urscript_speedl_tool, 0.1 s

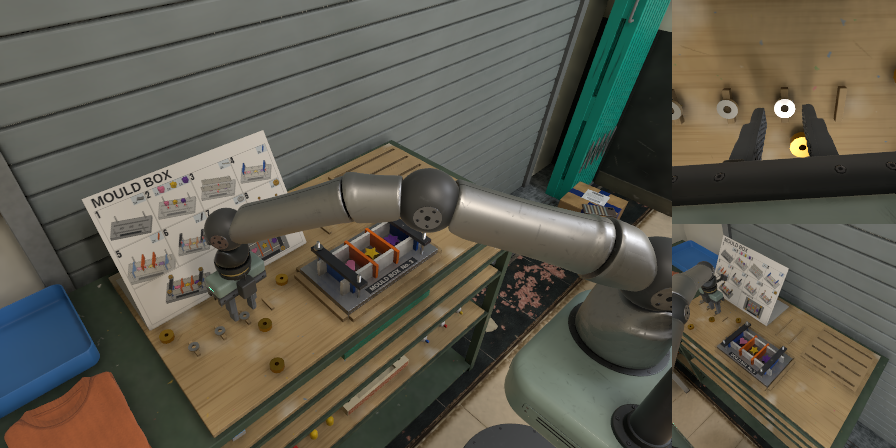R -198 759 624, 0 100 0, 71 0 71, 35. Camera 807, 0 64 77, 100 0 0

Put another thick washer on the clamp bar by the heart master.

speedl(in_tool([0.003, 0.002, 0.021, 0.00, 0.00, 0.00]), a=5)
rq_move(175)
